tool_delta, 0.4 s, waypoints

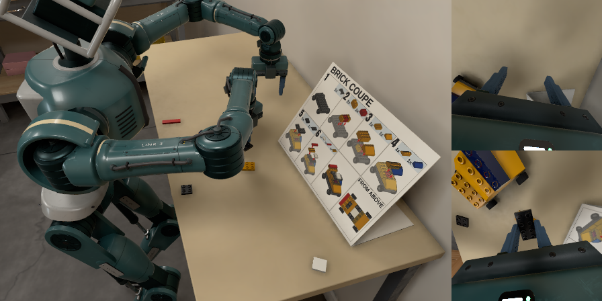R 42 711 794, 1 100 0, 76 -1 65, 31. L 133 689 1018, 1 100 1, 100 -1 2, 78. Base. Camera 1661, -1 69 73, 100 1 0

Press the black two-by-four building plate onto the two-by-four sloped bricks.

R586462475500500462492 L500500500 B500500500
